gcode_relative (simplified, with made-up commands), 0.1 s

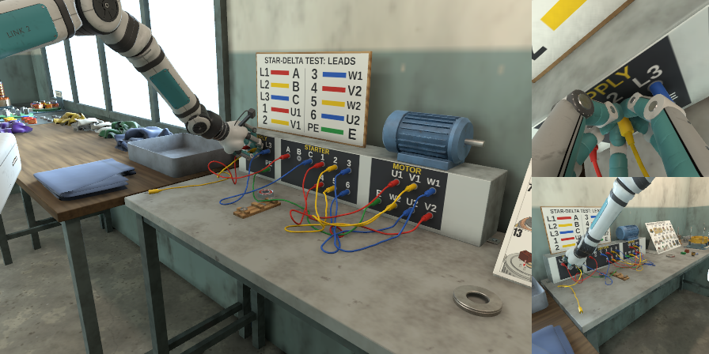R 780 465 105, 83 28 -48, -46 -16 -88, 8, tips 0 -7 140, 10 -2 145, 10 10 144, -10 10 144, -10 -2 145. Camera 290 -667 403, 40 86 -31, 91 -42 -1

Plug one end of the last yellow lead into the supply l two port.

G91 G1 X-0.2 Y-0.1 Z0.0 A0.0 B0.0 C0.0 S9.6
